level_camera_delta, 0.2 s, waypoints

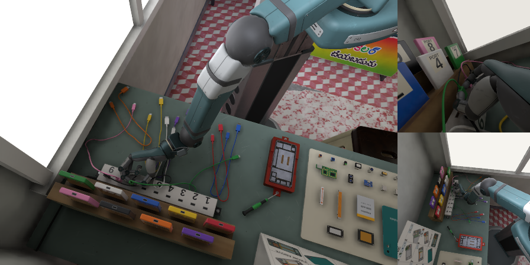R -148 752 195, -35 33 -88, -94 -15 32, 4, tips 20 33 107, 18 59 109, 6 45 62. Base. Camera 1599, 7 89 45, 100 -7 0

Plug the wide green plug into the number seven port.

R500500500500500500496t498502498i501498497m500498507 B500500500
